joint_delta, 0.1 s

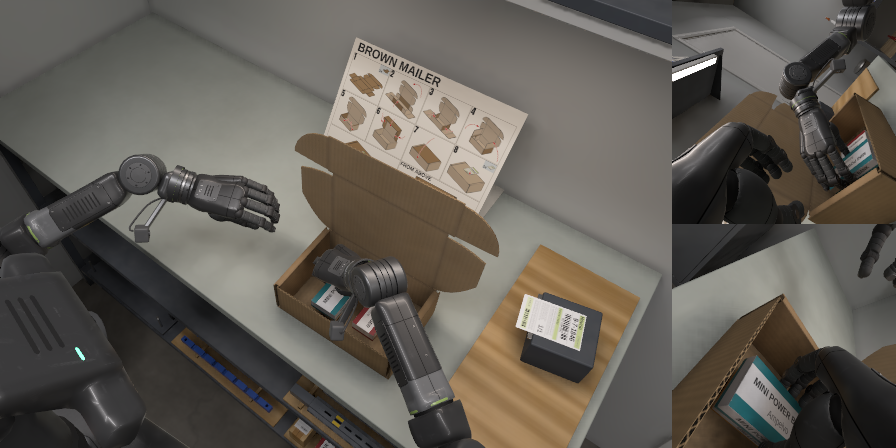R joints 51 23 -55 93 59 -63 -39, 509 -1 902, 34 0 -94, 8 100 3, 53, tips 15 8 125, 21 76 125, 4 77 125, -13 72 122, -28 90 109. L joints 37 54 -32 107 110 -47 -67, 474 147 1037, 43 -47 -77, -3 84 -54, 32, tips 15 -23 124, 21 -70 126, 4 -71 125, -13 -71 121, -27 -73 110. Torso joints 331. Base. Camera 15 -280 1832, 53 31 -79, 51 -86 1

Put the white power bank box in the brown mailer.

R486499495488493519489485t499512500i500493499m500497499r500498500l500500500 L500500500499501500499499t500500500i500500500m500500500r500500500l500500500 B500500500
